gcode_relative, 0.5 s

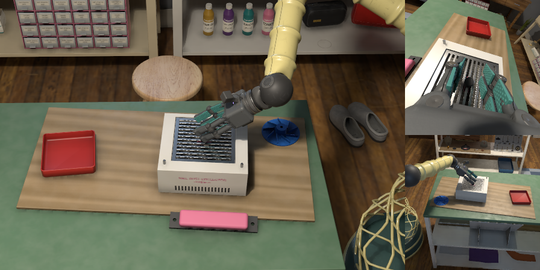R 795 87 152, 79 3 -62, 4 -100 0, 42. Base. Camera 717 1304 1332, 5 -71 -70, -100 -8 2

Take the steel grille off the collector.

G91 G1 X0.2 Y0.1 Z-17.2
